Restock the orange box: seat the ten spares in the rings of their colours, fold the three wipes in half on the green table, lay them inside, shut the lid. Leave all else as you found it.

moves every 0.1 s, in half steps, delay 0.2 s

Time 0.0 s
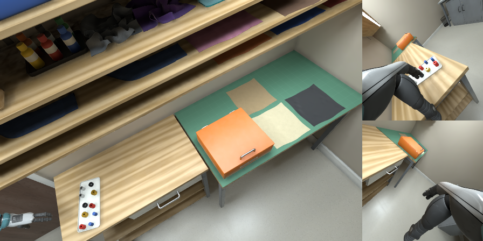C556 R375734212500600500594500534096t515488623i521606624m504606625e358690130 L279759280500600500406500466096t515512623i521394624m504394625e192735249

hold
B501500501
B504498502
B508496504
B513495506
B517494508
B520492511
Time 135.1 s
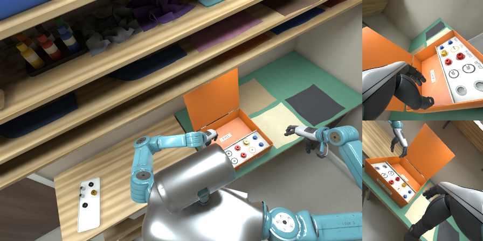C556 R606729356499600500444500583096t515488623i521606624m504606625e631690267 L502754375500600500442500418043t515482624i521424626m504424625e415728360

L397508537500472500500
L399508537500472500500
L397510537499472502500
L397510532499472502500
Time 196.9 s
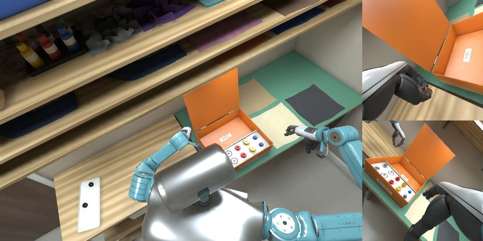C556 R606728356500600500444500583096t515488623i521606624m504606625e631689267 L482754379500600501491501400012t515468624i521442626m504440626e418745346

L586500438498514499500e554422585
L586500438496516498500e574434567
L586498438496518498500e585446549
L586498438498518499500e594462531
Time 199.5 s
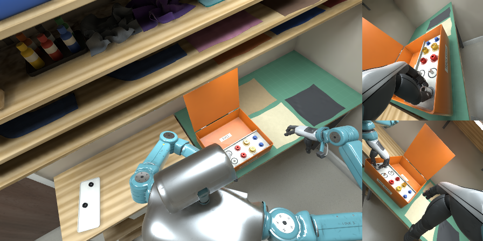C556 R606729356500600500444500583096t515488623i521606624m504606625e631689267 L525773349500600499464500407012t515468624i521442626m504440625e453726365

L500510500
L500510500
L500506500
hold
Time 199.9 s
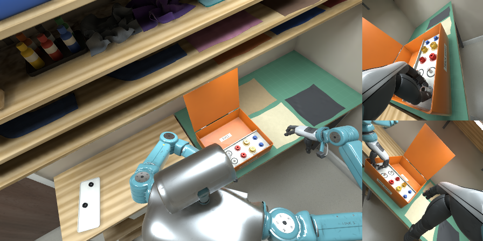C556 R606729356500600500444500583096t515488623i521606624m504606625e631689267 L525775349500600500465500406012t515468624i521442626m504440625e453726365

hold
Lt501484495i500510497m500505498
Lt500495499i500503499m500502499
Lt500501500i499500500m500499500
Lt500501500i499499500
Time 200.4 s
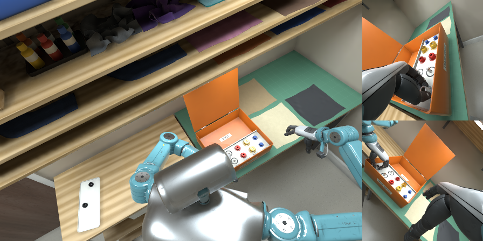C556 R606729356500600500444500583096t515488623i521606624m504606625e631689267 L525776349500600500465500406012t515468624i522442626m503440625e453727365

Lt500501500i500498500m500498500
Lt500502500m500498500
Lt501504499i500494499m500495499
Lm501496500
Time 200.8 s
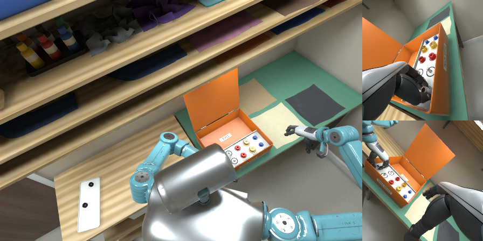C556 R606729356500600500444500583096t515488623i521606624m504606625e631689267 L525776349500600500465500406017t514471625i521439626m503438625e453727365

Lt501501500m501498500
Lt500499500
hold
Lt500499500
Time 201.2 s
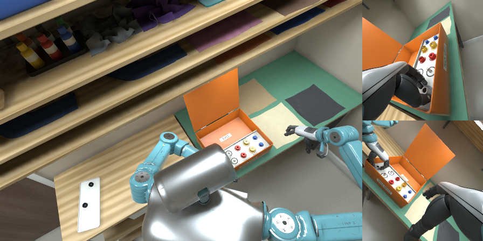C556 R606729356500600500444500583096t515488623i521606624m504606625e631689267 L525776349500600500465500406023t515473624i521434625m504434625e453727365

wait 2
L500480500
L497456501
L488432505e498466517
L475422514500502500500e484458523
L455434529500506500500e451460527
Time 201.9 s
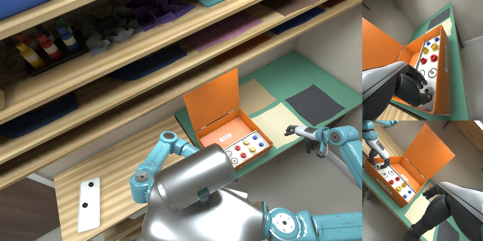C556 R606729356500600500444500583096t515488623i521606624m504606625e631689267 L524770349500600499464500407023t515472624i521434625m504434625e453723366

L435458542500512500500e414464525
L425480552500516500500e387464516
L424494560502520501500
L423500562502520501500
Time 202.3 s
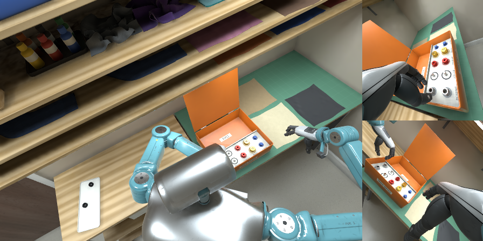C556 R606729356499600500444500583096t515488623i521606624m504606625e631689267 L514758356501600500459500409023t515472624i521434625m504434625e437715371

L423500562500520500500
L420500559500518500500
L417500555500516500500
L414504549500506500500e398462450
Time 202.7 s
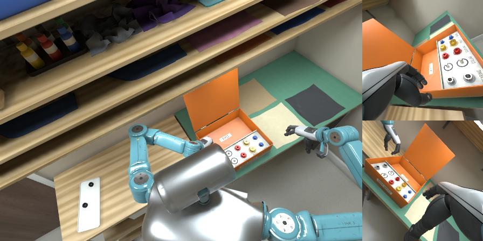C556 R606729356499600500444500583096t515488623i521606624m504606625e631689267 L498757369500600500446500416023t515472624i521434625m504434625e410708367

L410510543500496500500
L408516533500490500500
L409520527499488502500
L416520521499490502500
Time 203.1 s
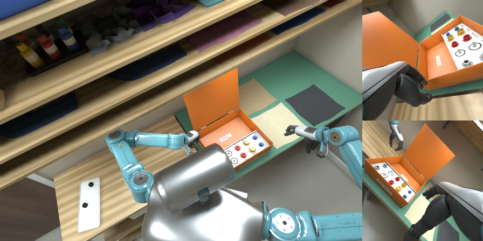C556 R606729356499600500444500583096t515488623i521606624m504606625e631689267 L479759379500600500444501417023t515472624i521434625m504434625e390702355

L430518515500492500500
L446514509500494500500
L462512506500496500500
L480506504
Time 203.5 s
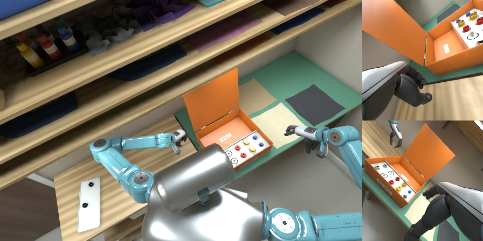C556 R606729356499600500444500583096t515488623i521606624m504606625e631689267 L463762383500600500450500414023t515472624i521434625m504434625e379698345

L493502501500498500500
hold
hold
hold
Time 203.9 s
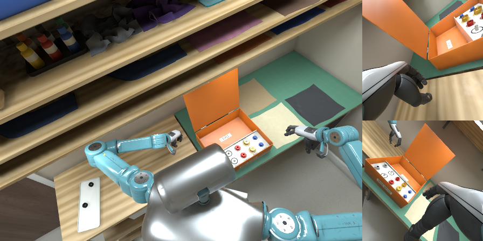C556 R606729356500600500444500583096t515488623i521606624m504606625e631689267 L459764383500600500451500413023t515472624i521434625m504434625e378698343

hold
Le500514496
hold
Le500524491
Le499528488
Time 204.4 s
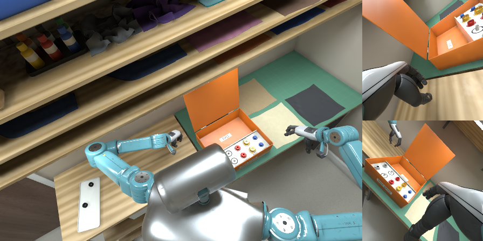C556 R606729356500600500444500583096t515488623i521606624m504606625e631689267 L459764383500600500451500413023t515472624i521434625m504434625e378699342

Le500532487
Le502530487
Le502530487
Le503532486
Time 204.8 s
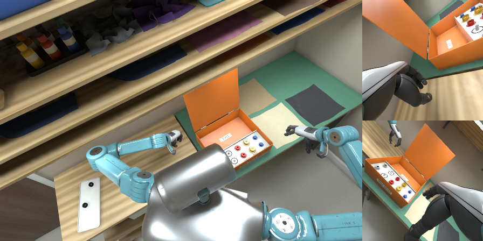C556 R606729356500600500444500583096t515488623i521606624m504606625e631689267 L459764383500600500451500413023t515472624i521434625m504434625e377704340

Le505536485
L502500501e505540485
Le509546482
Le511552478
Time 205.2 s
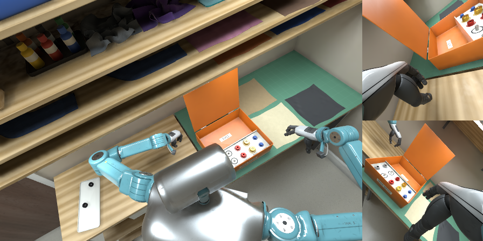C556 R606729356500600500444500583096t515488623i521606624m504606625e631689267 L459764383500600500451500413023t515472624i521434625m504434625e378711337

Le515558474
Le521564470
Le529570468
Le539576466
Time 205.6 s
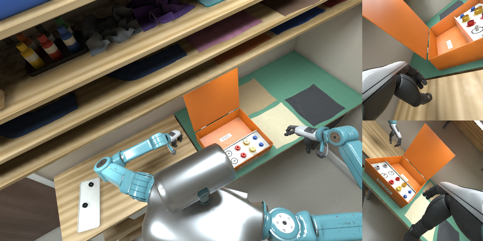C556 R606728356500600500444500583096t515488623i521606624m504606625e631689267 L459763383501600500451500413023t515472624i521434625m504434625e381725331

Le546578465
Le555576465
Le563572466
L500500500e571568468
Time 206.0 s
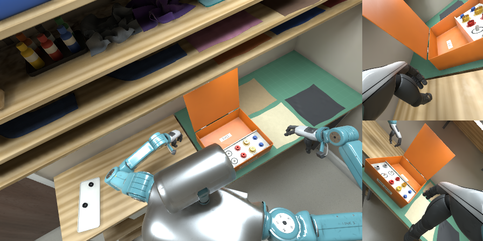C556 R606729356500600500444500583096t515488623i521606624m504606625e631689267 L459764383501600500451500413023t515472624i521434625m504434625e391740324

Le570558472
hold
Le516510495
hold
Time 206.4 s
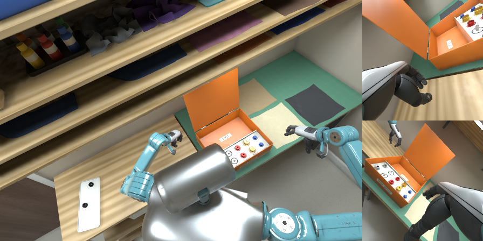C556 R606729356500600500444500583096t515488623i521606624m504606625e631689267 L459764383501600500451500413023t515472624i521434625m504434625e401751319

L500500500
hold
L498500499t500503500i500498500m500497500
L481504502500496500500t500508500i500492500m500491500
L460510505500492500500t500508500i500492500
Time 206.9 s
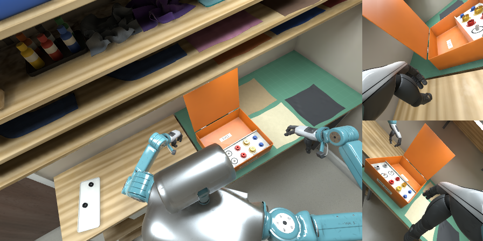C556 R606729356500600500444500583096t515488623i521606624m504606625e631689267 L459764383500600500451500413023t515472624i521434625m504434625e404752318

L430516506500484500500
L409520504500480500500
L399522502499476502500
L398522499499476502500
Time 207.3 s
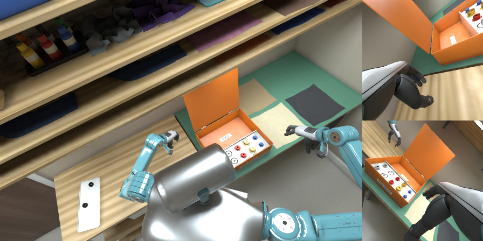C556 R606729356499600500444500583096t515488623i521606624m504606625e631689267 L448766384500600500458500409039t515480624i521426625m504426625e397750310

L396520494500476500500e486492437
L396518489502474501500
L398518481501474503500
L401516476499474502500
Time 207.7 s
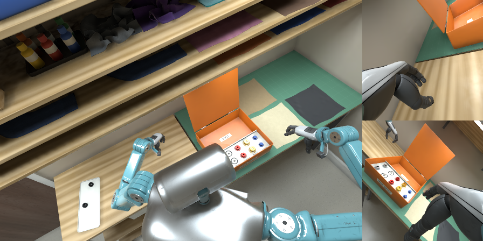C556 R606729356499600500444500583096t515488623i521606624m504606625e631689267 L427770384501600500475500403040t515481624i521426625m504425625e394748297

L402512468499474502500
L404508460499474502500
L408506452500476500500
L411506445500478500500
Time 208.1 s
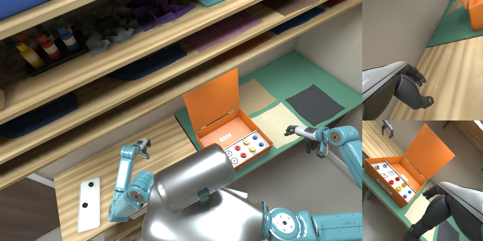C556 R606729356499600500444500583096t515488623i521606624m504606625e631689267 L406773378500600500494500400040t515481624i521426625m504425625e393745284

L413504442499478502500
L414502440499480502500
L415502436499480502500
L418502435500480500500
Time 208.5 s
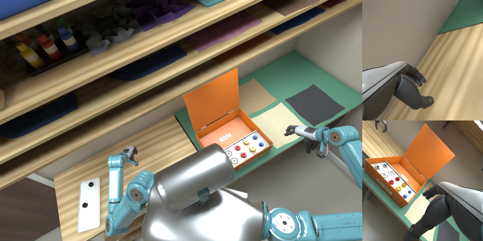C556 R606729356500600500444500583096t515488623i521606624m504606625e631689267 L387774366500600500510500400040t515481624i521426625m504425625e395741271

L419502434500480500500
L419504434499480502500
L419504434499482502500
L420504432500484500500
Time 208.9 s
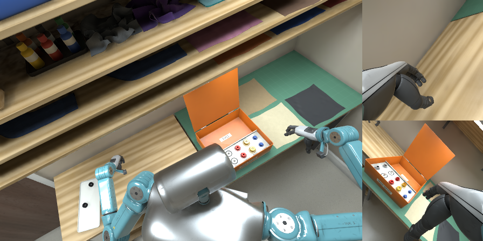C556 R606729356500600500444500583096t515488623i521606624m504606625e631689267 L372774354500600500522500403040t515481624i521426625m504425625e397738263

L422504428500486500500e509484473
L425504425499490502500e507484477
L430504425499492502500
L430504421500492500500
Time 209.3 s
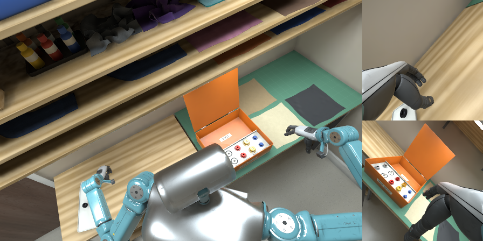C556 R606729356500600500444500583096t515488623i521606624m504606625e631689267 L353775338500600500535500406040t515481624i521426625m504425625e400733255

L430506421500492500500
L428506424499490502500
L425508430499490502500
L421512434500492500500
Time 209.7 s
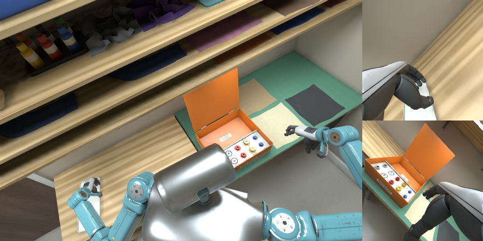C556 R606729356500600500444500583096t515488623i521606624m504606625e631689267 L340776323500600500539500408040t515481624i521426625m504425625e400730252

L427522449500494500500
L440532464
L458532477
L472528484
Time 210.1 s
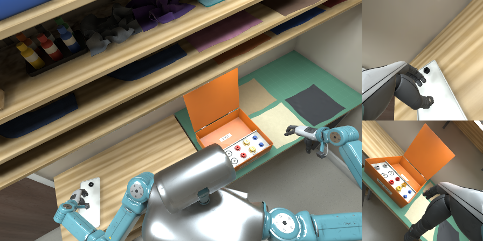C556 R606729356500600500444500583096t515488623i521606624m504606625e631689267 L324779310500600500544500410040t515481624i521426625m504425625e395727254

L485516490
L495506497
hold
hold
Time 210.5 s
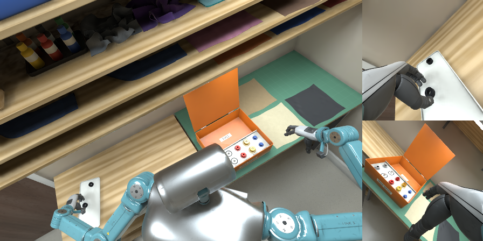C556 R606729356500600500444500583096t515488623i521606624m504606625e631689267 L317785306500600500545500411040t515481624i521426625m504425625e392728259

L500502500
L500506500
L500510500
L500510500
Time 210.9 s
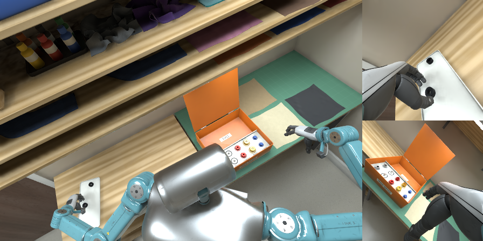C556 R606729356500600500444500583096t515488623i521606624m504606625e631689267 L317785306500600500545500411040t515481624i521426625m504425625e392728259

L500510500
L500510500
L499512502
L499512502
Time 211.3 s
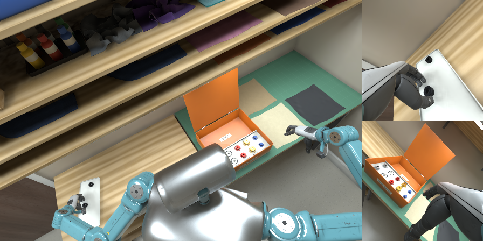C556 R606729356500600500444500583096t515488623i521606624m504606625e631689267 L317787306500600500545500411040t515481624i521426625m504425625e392729260

L500510500
L501510498
L500508500
L500504500498498499500
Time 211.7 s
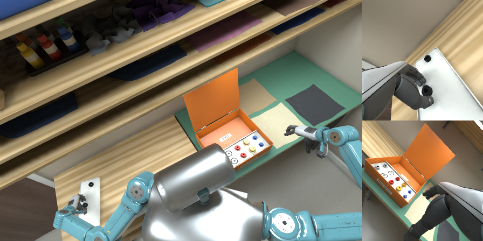C556 R606729356500600500444500583096t515488623i521606624m504606625e631689267 L317789306500600500545500411040t515481624i521426625m504425625e392730261

L500500500500500500500
hold
L500500500500500500500
hold
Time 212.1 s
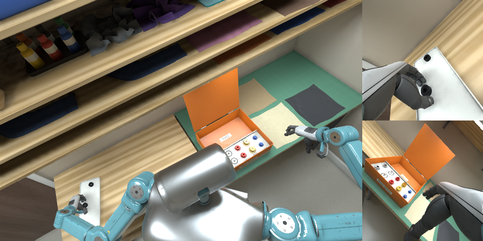C556 R606729356500600500444500583096t515488623i521606624m504606625e631689267 L317790306500600500545500411040t515481624i521426625m504425625e392730261

hold
hold
Lt500496500i500503500m500504500
Lt500495500i500504500m500505500
Lt500495500i500504500
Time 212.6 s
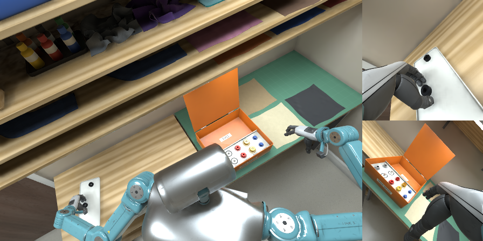C556 R606729356500600500444500583096t515488623i521606624m504606625e631689267 L317790306500600500545500411039t515480624i521426625m504426625e392730261

Lt500496500i500504500m500505500
Lt500496500i500504500m500505500
Lt500496500i500504500m500505500
Lt500496500i500504500m500505500
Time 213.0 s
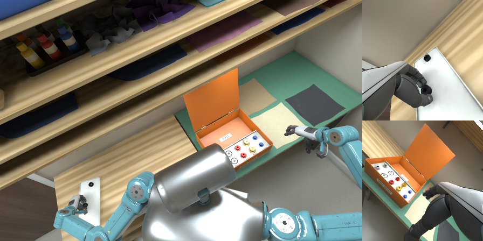C556 R606729356500600500444500583096t515488623i521606624m504606625e631689267 L317790306500600500545500411028t515475624i521432625m504433625e392730261

Lt500496500i500504500m500505500
Lt500501500i500502500m500499500
Lt500494498i500503499m500501499
Lt501486496i500507498m500503498
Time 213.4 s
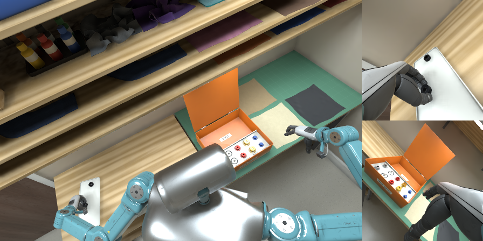C556 R606729356500600500444500583096t515488623i521606624m504606625e631689267 L317789306500600500545500411023t515474625i521435625m504436626e392730261

Lt502480495i500510497m500506498
Lt501487497i499507498m500504499
Li499508498m500505499
Lm500505498
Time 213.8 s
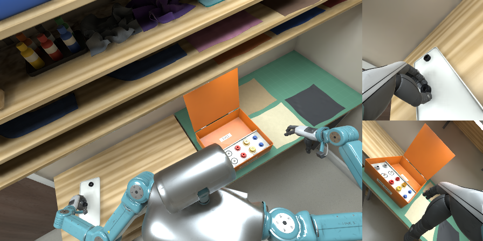C556 R606729356500600500444500583096t515488623i521606624m504606625e631689267 L317790306500600500545500411020t516471624i521435625m504436625e392730261

hold
hold
L500478500
L501454503
